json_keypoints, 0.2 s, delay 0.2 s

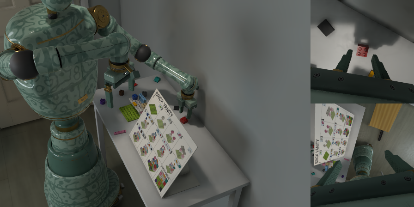R 466 -103 511, 0 0 -100, 0 -100 0, 110. L 463 414 56, -2 -1 -100, 95 -32 -2, 49. Base. Camera 1122 -869 1302, -43 64 -63, 83 56 2
{"right": {"points": [465.4, -102.5, 631.3, 465.8, -37.7, 511.2, 465.7, -167.7, 511.4]}, "left": {"points": [466.2, 415.0, 175.8, 496.1, 403.3, 55.1, 430.3, 425.2, 56.6]}, "base": [0.0, 0.0, 0.000]}

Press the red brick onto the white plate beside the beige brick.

{"right": {"points": [464.9, -102.4, 631.5, 465.2, -37.5, 511.4, 465.1, -167.5, 511.6]}, "left": {"points": [464.7, 414.7, 165.4, 496.7, 405.5, 45.0, 430.4, 425.7, 45.8]}, "base": [0.0, 0.2, 0.000]}
